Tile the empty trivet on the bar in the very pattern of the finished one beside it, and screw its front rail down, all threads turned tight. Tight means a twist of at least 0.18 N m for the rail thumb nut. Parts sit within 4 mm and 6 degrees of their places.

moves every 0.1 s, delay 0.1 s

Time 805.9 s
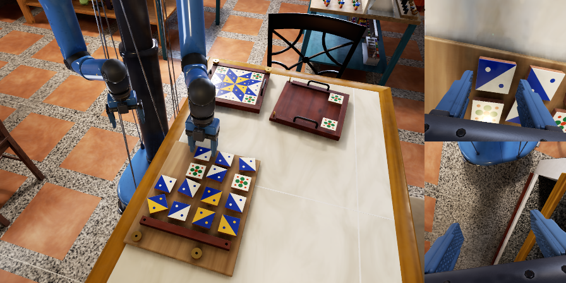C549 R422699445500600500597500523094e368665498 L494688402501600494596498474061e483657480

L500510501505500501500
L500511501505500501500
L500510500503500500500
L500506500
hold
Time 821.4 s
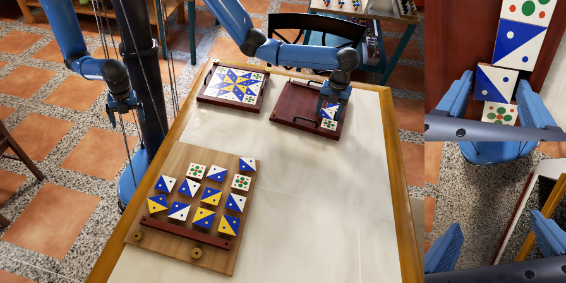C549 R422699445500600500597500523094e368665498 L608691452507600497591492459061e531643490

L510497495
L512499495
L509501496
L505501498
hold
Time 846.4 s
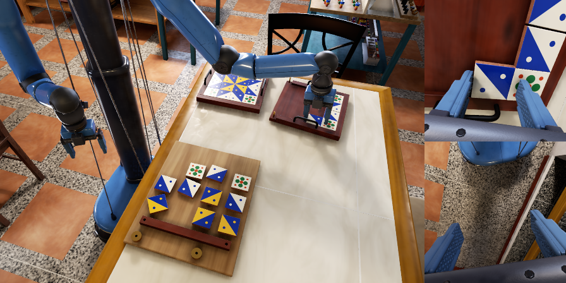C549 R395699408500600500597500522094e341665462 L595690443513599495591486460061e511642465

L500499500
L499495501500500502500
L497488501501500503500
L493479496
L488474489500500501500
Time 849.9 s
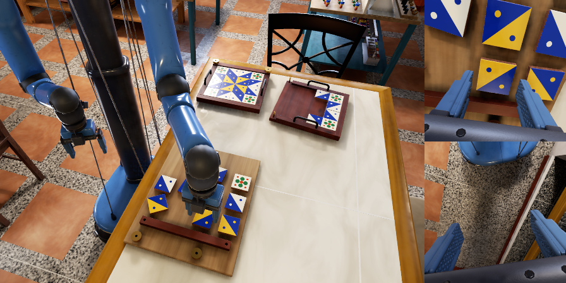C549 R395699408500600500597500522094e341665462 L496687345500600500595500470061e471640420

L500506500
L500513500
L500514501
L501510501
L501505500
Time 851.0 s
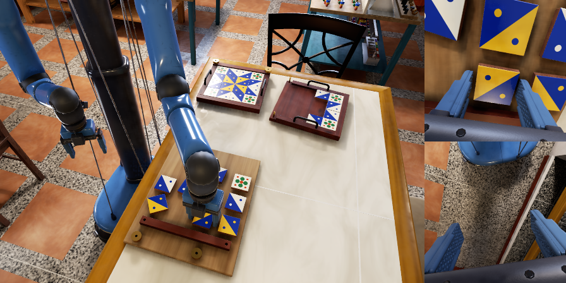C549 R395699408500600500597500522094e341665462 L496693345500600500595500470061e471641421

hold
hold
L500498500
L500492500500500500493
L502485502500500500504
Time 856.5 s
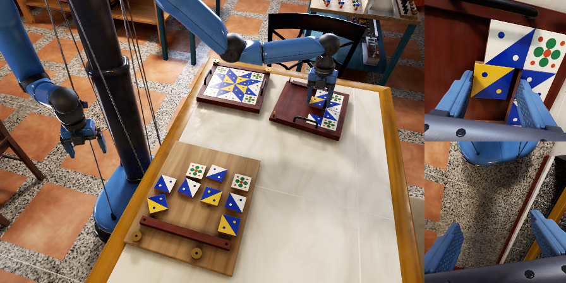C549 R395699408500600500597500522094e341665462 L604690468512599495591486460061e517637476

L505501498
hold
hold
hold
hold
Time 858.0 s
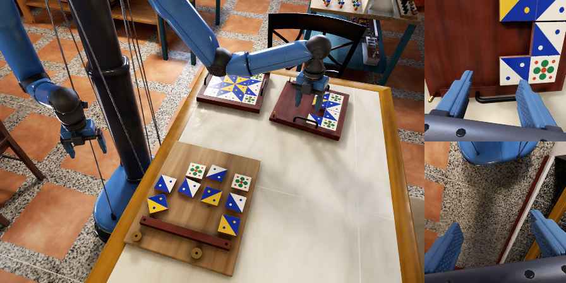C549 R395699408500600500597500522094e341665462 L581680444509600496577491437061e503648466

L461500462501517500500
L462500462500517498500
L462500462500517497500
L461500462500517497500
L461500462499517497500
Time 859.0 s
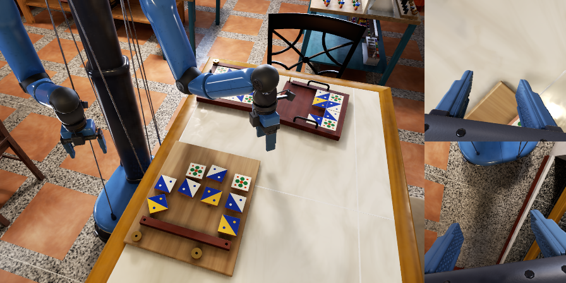C549 R395699408500600500597500522094e341665462 L540680402513599490523487404061e479658455

L462500462500517500500
L462500462500516500500
L462501462501516501500
L462502463502517502500
L462503463503517503500
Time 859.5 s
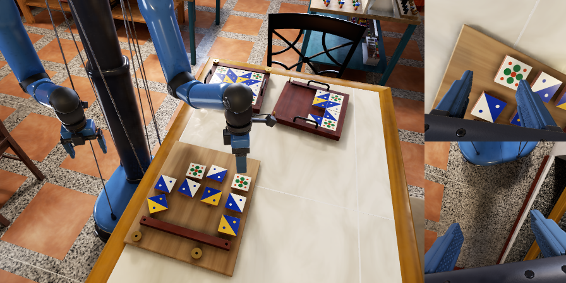C549 R395699408500600500597500522094e341665462 L519680380509599489492490401061e474656447

L463506463505515504500
L466509466507513504500
L470511470507510504500
L479512480505506503500
L488511489503503502500
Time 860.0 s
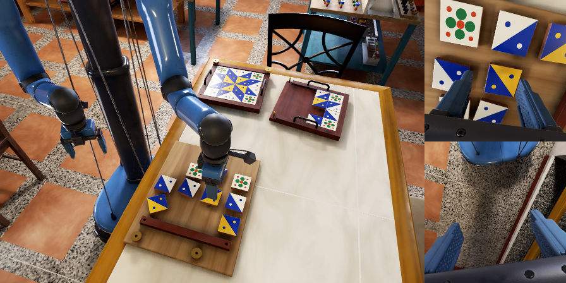C549 R395699408500600500597500522094e341665462 L502686363501600500471500404061e471650434

L495506496
L499501499
hold
hold
L501506501
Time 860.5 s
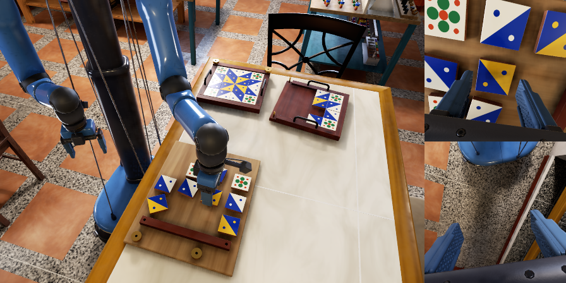C549 R395699408500600500597500522094e341665462 L501687362500600500470500405061e471650433

L501512501
L500513501
L500510501
L500506501
hold
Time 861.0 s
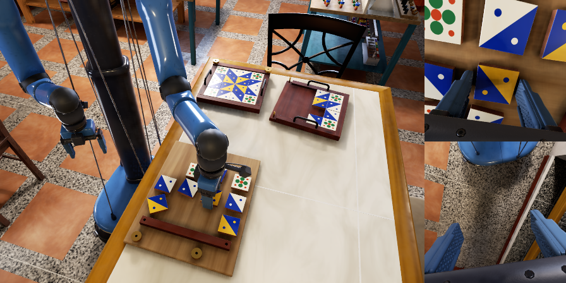C549 R395699408500600500597500522094e341665462 L501693363500600500470500405061e471651435

hold
L500499500500500500484
hold
hold
hold
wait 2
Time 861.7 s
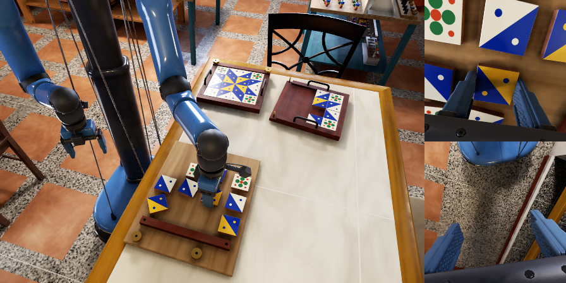C549 R395699408500600500597500522094e341665462 L501693363500600500470500405051e471651435

L500499500
L500492500500500500493
L501485501499500500504
L507481507498499499500
L514480515497497499500
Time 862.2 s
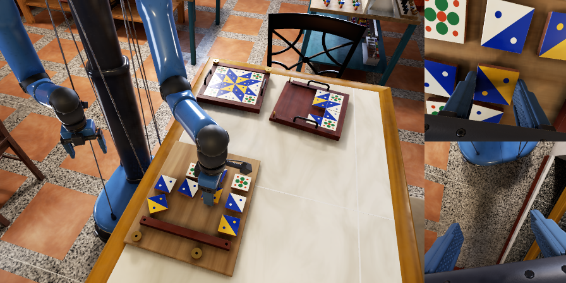C549 R395699408500600500597500522094e341665462 L501689363500600499470499405051e471651434

L524482524495494497500
L531486531493491496500
L535490535494488496500
L535493536496485496500
L536495535497484497500
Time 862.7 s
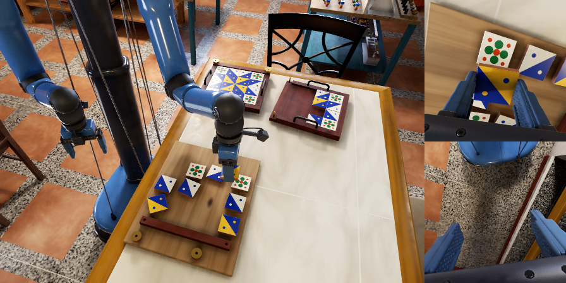C549 R395699408500600500597500522094e341665462 L517681378507599490486491401051e473655445

L536497534498483498500
L535499535500483498500
L535500535501483499500
L536500535501483499500
L536500535501483499500
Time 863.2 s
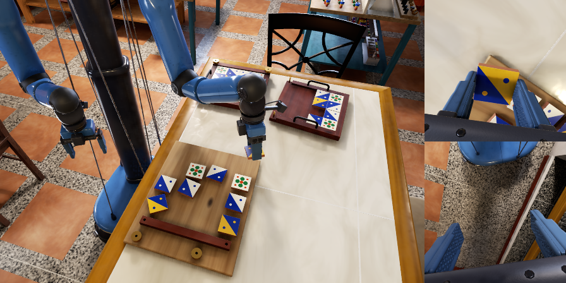C549 R395699408500600500597500522094e341665462 L538680400514599492521489403051e478658454

L536499536501483500500
L535499535501484500500
L535500535501483501500
L536499535502483501500
L536499535502483502500
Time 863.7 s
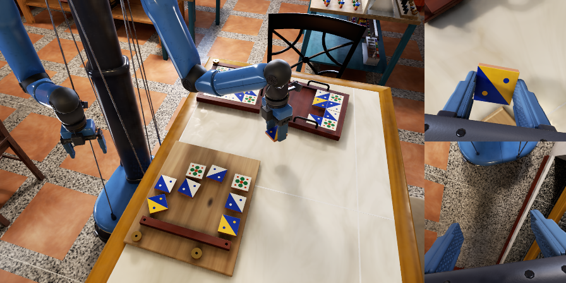C549 R395699408500600500597500522094e341665462 L557680419514599498551491414051e487655458

L535499535502483502500
L535500535503483503500
L536500535503483504500
L536499535503483504500
L535499535503484504500
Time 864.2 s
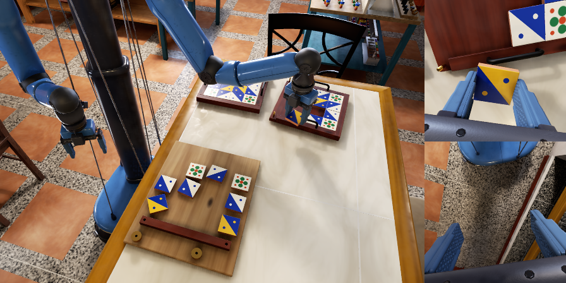C549 R395699408500600500597500522094e341665462 L577680439506600506576500435051e503648462

L535499535502484501500
L534500534501485499500
L529507530500488498500
L523513524500490498500
L514516514500493498500
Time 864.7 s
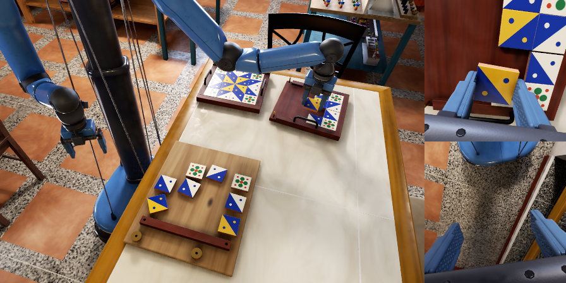C549 R395699408500600500597500522094e341665462 L593683455503600509589501455051e513640466

L507514505500497499500
L501509500
hold
L499500500
hold
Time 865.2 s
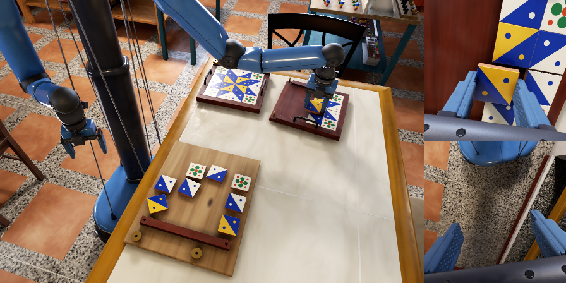C549 R395699408500600500597500522094e341665462 L596688457504599509591500459051e515638468

hold
L500504500500499500500
L500507500
L500505499
L499502499
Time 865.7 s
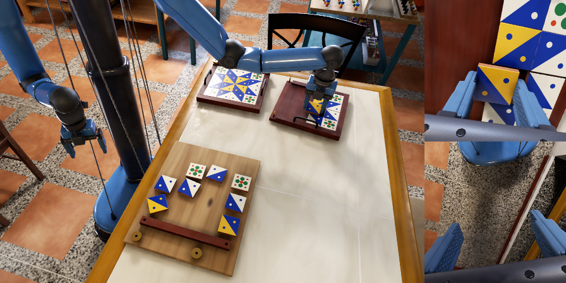C549 R395699408500600500597500522094e341665462 L596690458504599509592500460051e515639468

L499503499495500502500
L499505500491500504500
L500504501493500503500
L500503500497500501510
hold
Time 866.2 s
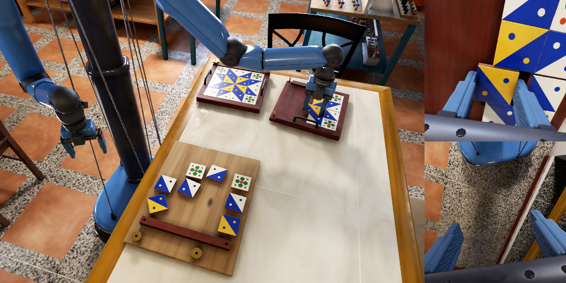C549 R395699408500600500597500522094e341665462 L595692457500600500592500460051e516638470

hold
hold
L500499500500500499500
L501497500497500493500
L501494500494501488500
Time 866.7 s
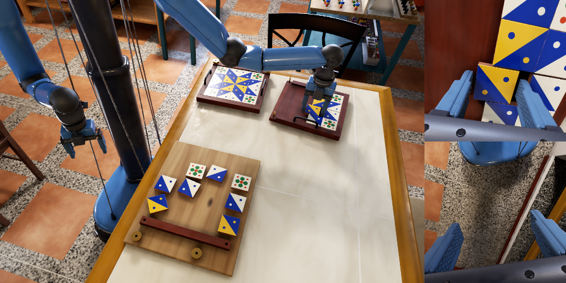C549 R395699408500600500597500522094e341665462 L596692457502600499592498460061e516638470

L505495498495501491500
L510498495
L512500494500500499500
L509501495
hold
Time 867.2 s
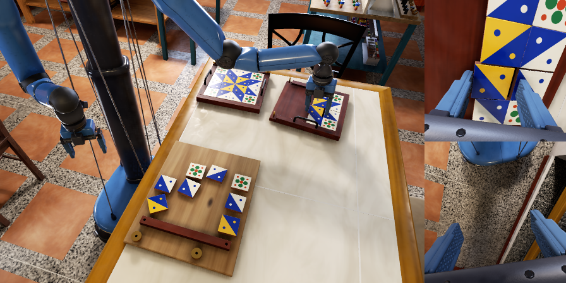C549 R395699408500600500597500522094e341665462 L599690455513599494590486460061e513641471

L501499500
hold
hold
L498494501501500502500
L496488500501498503500
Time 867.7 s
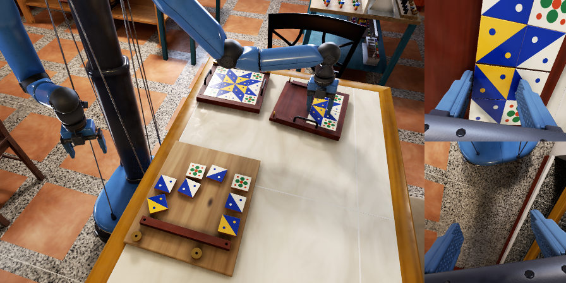C549 R395699408500600500597500522094e341665462 L600689455512599495591487460061e514640471

L492482492500492502500
L485478483499487502500
L476481471499483502500
L468488462499482502500
L464495458499482502500
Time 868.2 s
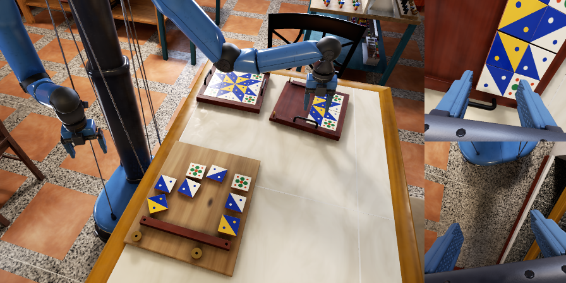C549 R395699408500600500597500522094e341665462 L590680443509599496598490484061e510643465

L464499458499481503500
L464500458499481503500
L465500458499481502500
L465500458499482502500
L464500458499482502500
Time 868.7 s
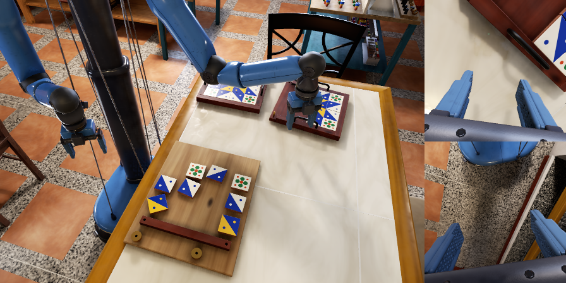C549 R395699408500600500597500522094e341665462 L570680420507600497598494519061e499648456

L464500458499481502500
L464500458498481501500
L464500458498481501500
L464500458498481501500
L465499457498481501500
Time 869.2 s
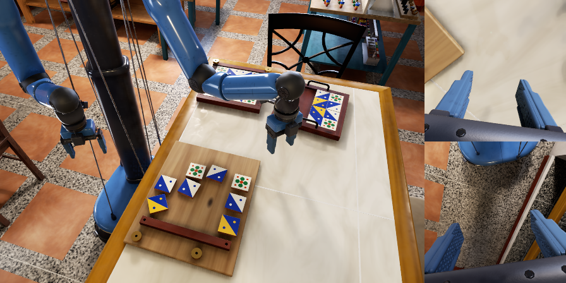C549 R395699408500600500597500522094e341665462 L551680396506600497585496552061e491650447

L465500458499482502500
L464500458500482503500
L464502458501481504500
L465503458501481503500
L465506459500481502500
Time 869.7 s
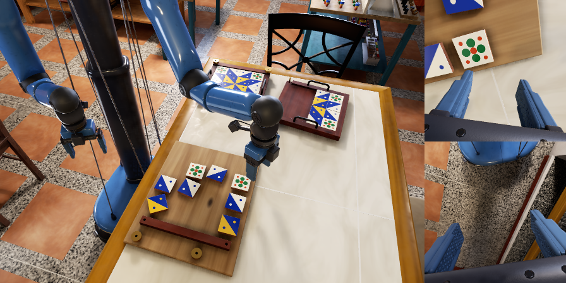C549 R395699408500600500597500522094e341665462 L533681375503600499564499577061e486647437

L468509462499481501500
L472511466500482501500
L480512477500484501500
L488511487499486501500
L495507495499492501500
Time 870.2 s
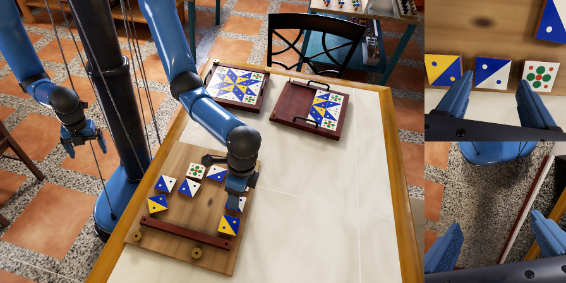C549 R395699408500600500597500522094e341665462 L518687357501600500534499594061e481642427

L500502499
hold
hold
L500506501500500500500
L500513501
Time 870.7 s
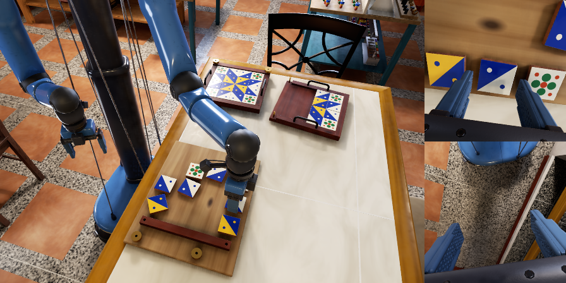C549 R395699408500600500597500522094e341665462 L518688357500600500532500595061e481642426

L501514502
L501510501
L500505501
hold
hold
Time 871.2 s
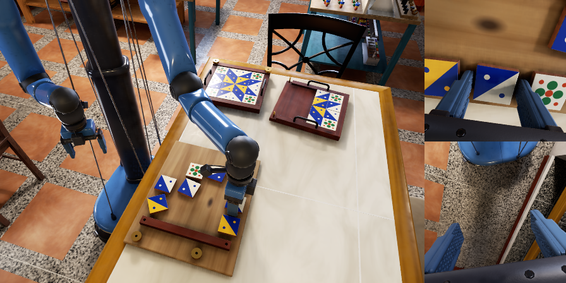C549 R395699408500600500597500522094e341665462 L519693358500600500532500595061e480643427

L500500500500499500484
L500500500
L500499500500500500500
hold
L500499500
L500493500
